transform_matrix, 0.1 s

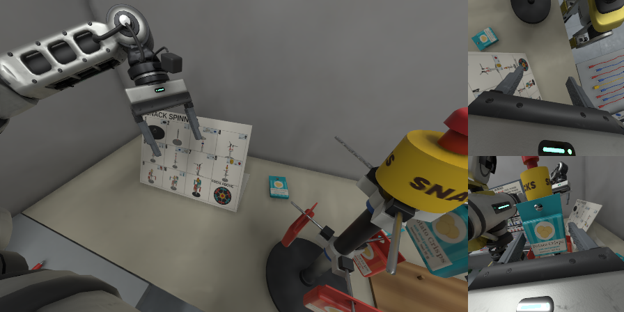R 285 -188 315, -6 100 6, 100 6 0, 86. L 347 244 303, -21 -37 -91, -87 50 0, 86. Base. Head 20 40. Camera 120 29 504, 72 26 -64, 34 -94 0
right matrix: 0.005 0.998 -0.061 0.285 -0.058 0.061 0.996 -0.188 0.998 -0.002 0.058 0.315; gripper: 0.086
left matrix: -0.453 -0.865 -0.214 0.347 -0.784 0.501 -0.366 0.244 0.424 0.002 -0.906 0.303; gripper: 0.086
base: 0.000 0.000 0.000
head: 0.348 0.700

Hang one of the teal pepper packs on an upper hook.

right matrix: 0.005 0.998 -0.061 0.286 -0.057 0.061 0.997 -0.192 0.998 -0.001 0.057 0.314
